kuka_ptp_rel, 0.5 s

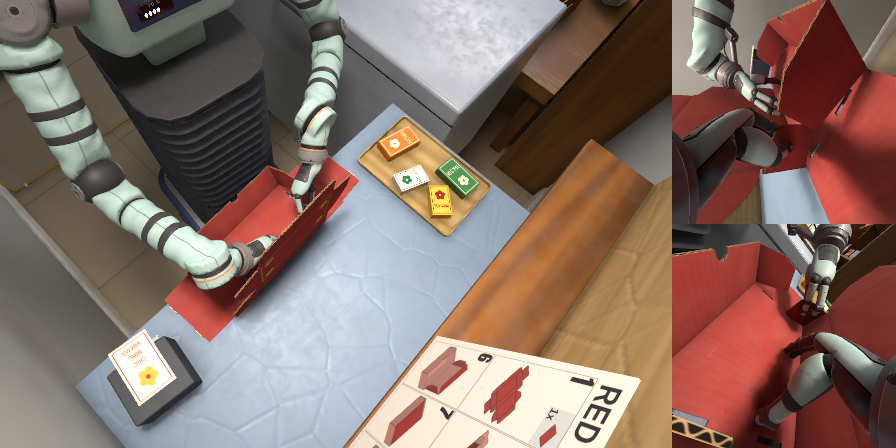R joints 31 16 -11 78 87 -101 -38, 476 -128 13, 2 2 -100, 7 100 2, 81, tips 10 -8 102, 18 89 104, 4 91 105. L joints 23 21 -39 103 39 -60 -20, 460 27 42, 52 5 -85, -24 97 -8, 0, tips 16 -45 99, 18 -54 107, 2 -53 99. Torso joints 266. Base. Camera 727 -235 903, -22 30 -93, 65 75 9

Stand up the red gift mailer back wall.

R: PTP_REL {A1 0.26, A2 -0.03, A3 0.04, A4 -0.44, A5 0.03, A6 0.05, A7 -0.16}
R: GRIP(69.9)
R: SET_thumb({thumb_x 4.5, thumb_y -0.2, thumb_z 0.6})
R: SET_middle({middle_x -0.8, middle_y -2.5, middle_z 0.2})
L: PTP_REL {A1 -0.14, A2 -0.26, A3 -0.42, A4 -1.48, A5 -0.59, A6 1.62, A7 -0.73}
L: SET_thumb({thumb_x -0.1, thumb_y -0.9, thumb_z -0.7})
